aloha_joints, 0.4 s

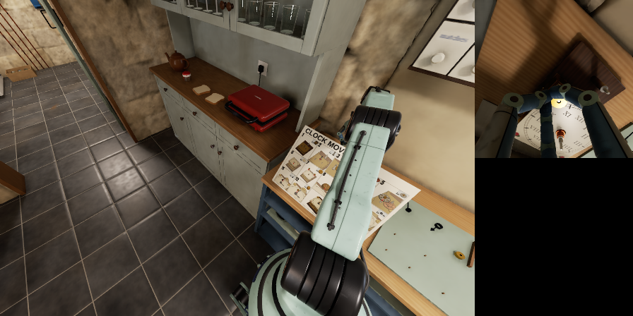R joints 74 66 41 8 72 98, 182 -669 907, 0 1 -100, -99 -11 -1, 7, tips 0 -9 144, 10 -5 142, -10 -9 139. Torso joints 281. Base. Camera 35 159 1529, 50 -42 -75, -64 -77 0
[1.286, 1.146, 0.711, 0.143, 1.258, 1.702, 0.05, 0.000, -0.009, 0.144, 0.010, -0.005, 0.142, -0.010, -0.009, 0.139, 0.281, 0.000, 0.000, 0.000]

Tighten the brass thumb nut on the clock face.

[1.295, 1.143, 0.719, 0.145, 1.257, 1.706, 0.02, 0.000, -0.015, 0.147, 0.007, 0.004, 0.146, -0.010, 0.006, 0.146, 0.281, 0.000, 0.000, 0.000]
